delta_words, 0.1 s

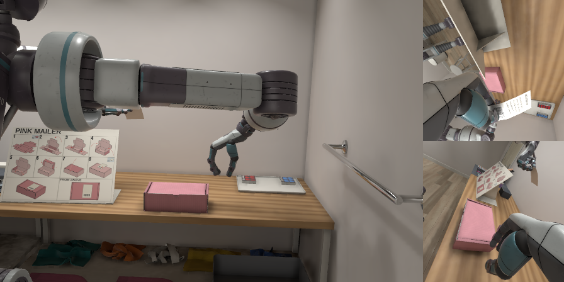R 55 391 1556, 0 100 0, -91 0 42, 31, tips 21 32 153, 30 83 155, 6 83 154. L -339 178 1737, 97 14 18, 0 -79 61, 0, tips 22 -50 153, 25 -66 155, 9 -55 81. Base. Camera 1329, 1 17 98, 100 -3 0

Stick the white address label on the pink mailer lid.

R right 0 open 1t500500499i500501500m500500500 L right 46 down 11 near 28 tipnear 1t501495499i501506498m500500500 B500500500
